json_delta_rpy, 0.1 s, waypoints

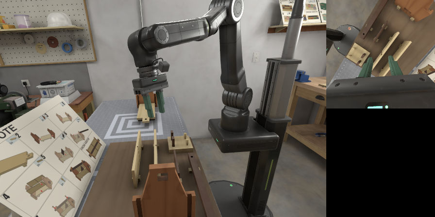R 490 308 228, -12 14 -98, 76 65 0, 40. Base. Camera 479 835 453, -2 -93 -38, -100 4 -5

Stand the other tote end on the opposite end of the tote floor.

{"arm": {"position": {"x": -6.1, "y": 61.1, "z": 0.4}, "rotation": {"roll": -1.8, "pitch": -1.9, "yaw": 13.6}}, "base": {"forward": 0.2, "left": 0.0, "turn_left": 0.0}}
